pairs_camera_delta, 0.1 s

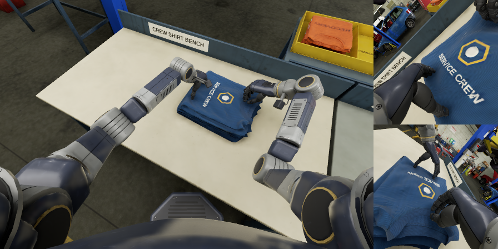R 276 -109 724, -17 39 90, -67 -72 18, 3, tips 15 38 124, 21 56 125, 4 56 125, -13 56 122, -27 58 110. L 60 -169 791, 1 49 87, -57 72 -40, 96, tips 15 9 123, 21 -106 124, 4 -106 126, -13 -107 121, -28 -103 103. Base. Head 0 60. Camera 684, 0 -50 -87

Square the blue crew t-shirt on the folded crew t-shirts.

R: position x=-4 y=+6 z=-1 rotation rx=-0.5 ry=+0.1 rz=+0.5 grip=-1 thumb thumb_x=+0 thumb_y=+0 thumb_z=+0 index index_x=+0 index_y=+0 index_z=+0 middle middle_x=+0 middle_y=+0 middle_z=+0 ring ring_x=+0 ring_y=+0 ring_z=+0 little little_x=+0 little_y=-1 little_z=+0 | L: position x=-1 y=+0 z=+2 rotation rx=-0.2 ry=-0.2 rz=+0.0 thumb thumb_x=-2 thumb_y=-2 thumb_z=+0 index index_x=+0 index_y=+0 index_z=+0 middle middle_x=+0 middle_y=-1 middle_z=-1 ring ring_x=+0 ring_y=+0 ring_z=+0 little little_x=+0 little_y=+0 little_z=-1 | base forward=+0 left=+0 turn_left=+0.0
